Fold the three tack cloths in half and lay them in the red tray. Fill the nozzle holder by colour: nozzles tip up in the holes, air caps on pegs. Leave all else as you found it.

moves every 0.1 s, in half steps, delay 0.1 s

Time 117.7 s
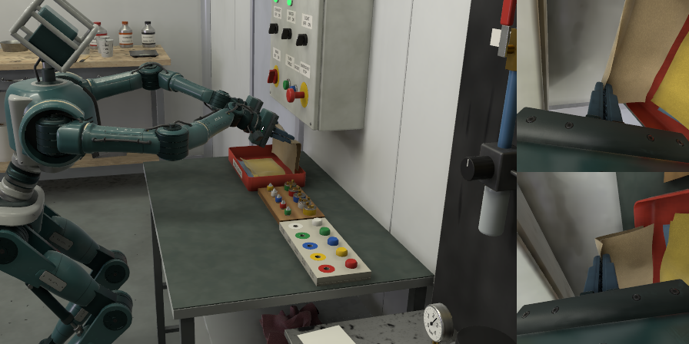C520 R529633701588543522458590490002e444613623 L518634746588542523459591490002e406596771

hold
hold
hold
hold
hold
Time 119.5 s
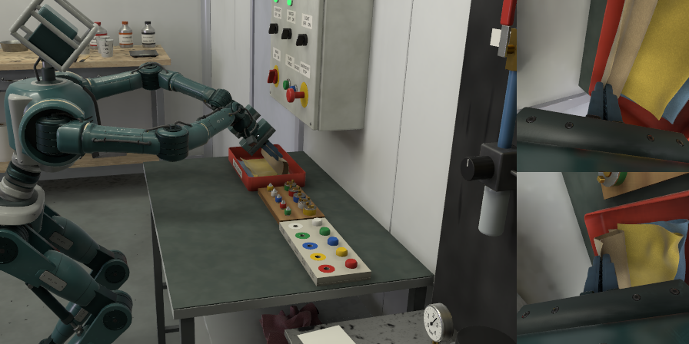C520 R519648699568571518431570483002e444613624 L507649743569571517432571482002e406596771

R471524492496500515500 L469524492496500515500
R471524491495500517500 L469526494495500517500
R469524492495500517500 L471526492495500517500
R469524492495500517500 L471526492495500517500
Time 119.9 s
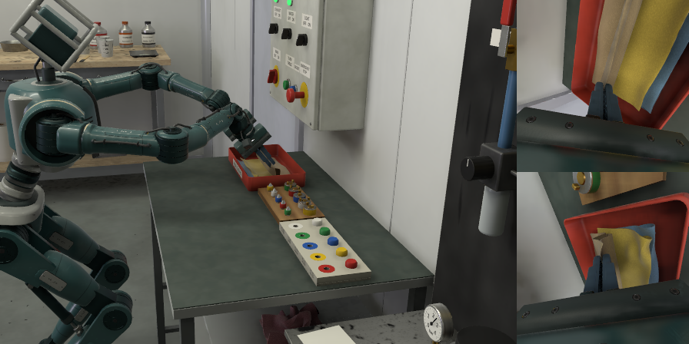C520 R512653697559579515423561481002e444614622 L501654741560579515424561480002e405597772

R469526492495500517500 L469526492497500518500
R471524492495500517500 L469524492495500517500
R475518493496500515500 L475518492496500515500
R483512495497500512500 L483514495497500512500
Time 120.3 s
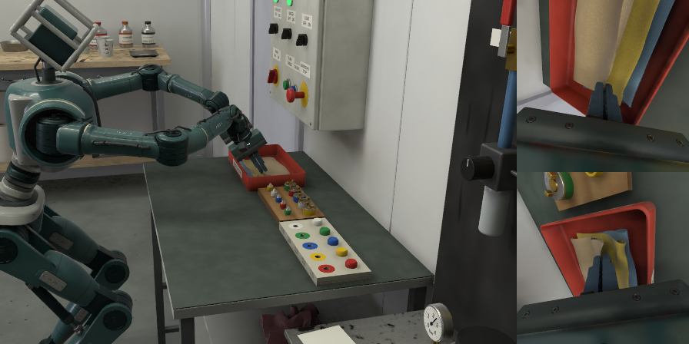C520 R506658695549586513416550479002e444616622 L495659740549586513417551479002e405598773

R490508497 L490508497498500508500
R496504499499500504500
hold
hold
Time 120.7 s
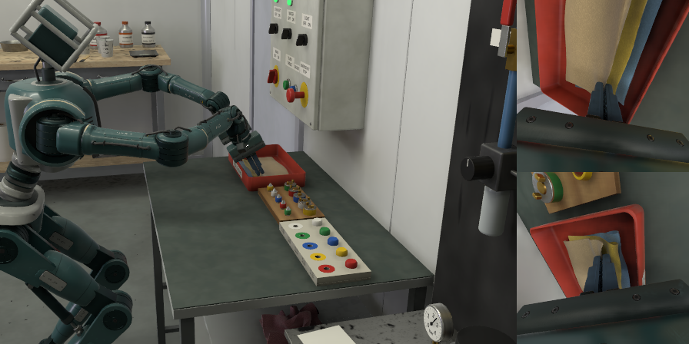C520 R504659695545588512414547478002e444616622 L493660739545588511414547478002e405599773

R500500500500500500518 L502498501500500500518
hold
L500500500
hold
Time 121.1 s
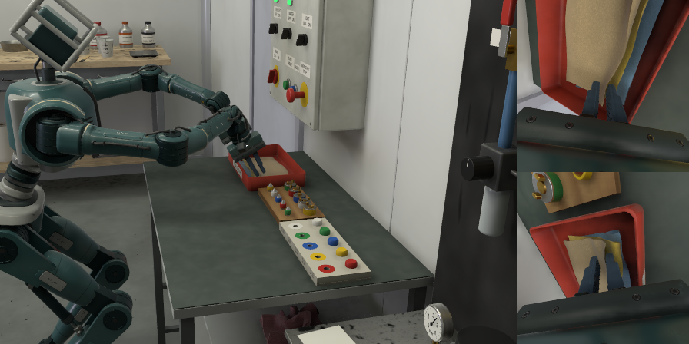C520 R504659695545589512414546478017e444616622 L493660739545589511414547478017e405599773

hold
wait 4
R500494500 L500496500
R500488500 L500488500
R498480499499500502500e503482505 L498478499499500502500
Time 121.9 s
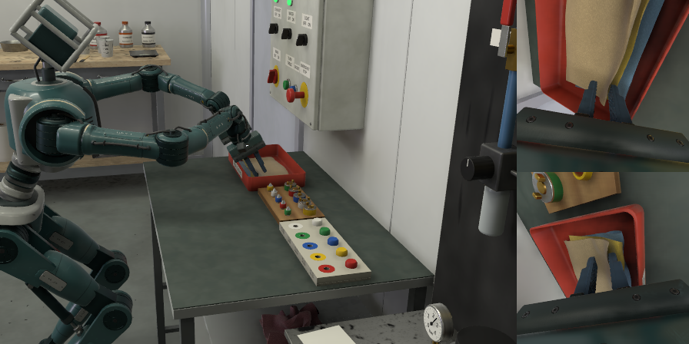C520 R504659695545589512414546478020e444616622 L493660739545589511414547478020e405599773

R498472499499500504500 L496472499
R494464498499500504500 L492466498499500504500
R488458497498500506500 L486458496498500508500
R483454495498500508500 L483452495497500510500
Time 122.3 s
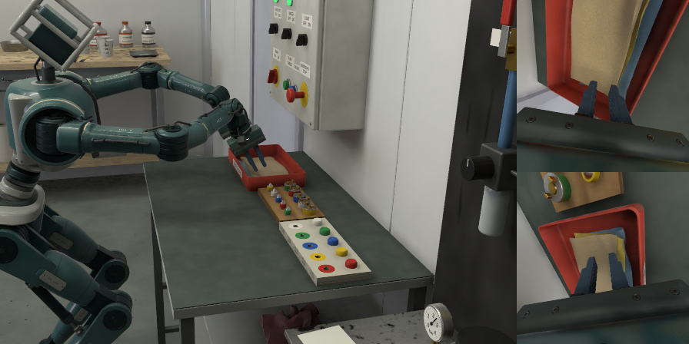C520 R503653695543590511413544478020e444612622 L492655739544589511414545478020e405596773

R481454495497500510500 L481454495497500510500
R483458495497500510500 L483458495497500510500
R485464496497500510500 L485466496497500510500
R486472496498500508500 L486474496498500508500
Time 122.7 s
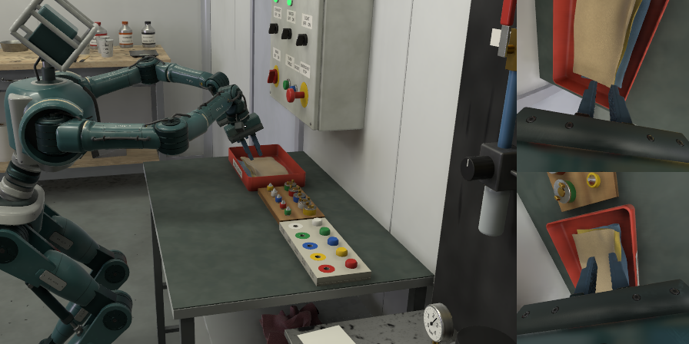C520 R500644693537592510411539477020e444608623 L488645738537592509411539477020e404591773

R488482497497500505500 L488480497498500506500
R494490498499500504500 L492488498
R498494499
hold
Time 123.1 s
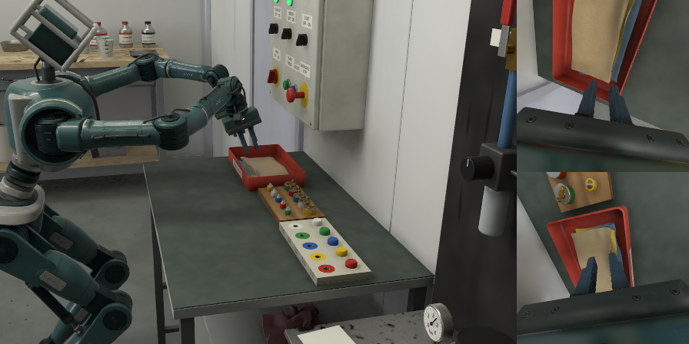C520 R497639693533594509409534476020e444605624 L486640737533594508409534476020e403589773

R500500500
R500500500500500500514
R500502500500504500500 L497500503
R498502499502508501500 L490500508
